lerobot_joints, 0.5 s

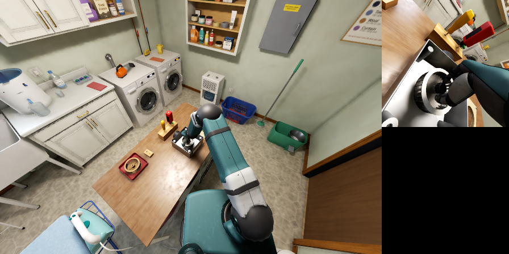R joints -24 63 95 -13 -19, 591 240 78, 5 -19 -98, 77 63 -8, 20, tips 15 23 124, 16 71 125, 6 44 71. Torso joints 869. Base. Camera 16 178 955, 63 4 -78, 6 -100 0
{"j1.pos": -24.0, "j2.pos": 63.4, "j3.pos": 95.4, "j4.pos": -12.6, "j5.pos": -18.8, "grip.pos": 21, "thumb_x.pos": 14.6, "thumb_y.pos": 22.6, "thumb_z.pos": 124.1, "index_x.pos": 15.5, "index_y.pos": 71.5, "index_z.pos": 125.4, "middle_x.pos": 6.1, "middle_y.pos": 43.6, "middle_z.pos": 71.5, "t1.pos": 868.9, "forward.pos": 0.0, "left.pos": 0.0, "turn_left.pos": 0.0}

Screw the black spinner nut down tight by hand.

{"j1.pos": -26.7, "j2.pos": 66.3, "j3.pos": 104.7, "j4.pos": -41.5, "j5.pos": -60.8, "grip.pos": 21, "thumb_x.pos": 14.7, "thumb_y.pos": 22.3, "thumb_z.pos": 124.1, "index_x.pos": 15.4, "index_y.pos": 71.5, "index_z.pos": 125.4, "middle_x.pos": 6.1, "middle_y.pos": 43.1, "middle_z.pos": 74.7, "t1.pos": 869.0, "forward.pos": 0.0, "left.pos": 0.0, "turn_left.pos": 0.0}
